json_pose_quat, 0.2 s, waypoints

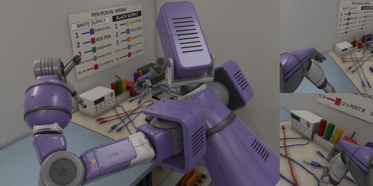R 617 -358 839, -7 27 -96, 97 26 0, 11, tips 17 28 106, 18 64 107, 6 44 73, -10 40 65. L 451 232 1077, -8 -49 -87, -99 17 0, 96, tips 15 12 123, 21 -106 124, 4 -106 125, -13 -107 122. Base. Camera -259 741 1456, 58 -71 -40, -79 -62 -5
{"right": {"position": [0.617, -0.358, 0.839], "rotation": [0.109, -0.602, -0.786, -0.085], "gripper": 0.011, "thumb": [0.017, 0.028, 0.106], "index": [0.018, 0.064, 0.107], "middle": [0.006, 0.044, 0.073], "ring": [-0.010, 0.040, 0.065]}, "left": {"position": [0.451, 0.232, 1.077], "rotation": [0.197, 0.622, -0.740, 0.166], "gripper": 0.096, "thumb": [0.015, 0.012, 0.123], "index": [0.021, -0.106, 0.124], "middle": [0.004, -0.106, 0.125], "ring": [-0.013, -0.107, 0.122]}, "base": [0.000, 0.000, 0.000]}

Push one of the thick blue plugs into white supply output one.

{"right": {"position": [0.617, -0.357, 0.839], "rotation": [0.109, -0.603, -0.786, -0.085], "gripper": 0.012, "thumb": [0.017, 0.027, 0.107], "index": [0.017, 0.066, 0.107], "middle": [0.006, 0.043, 0.073]}}
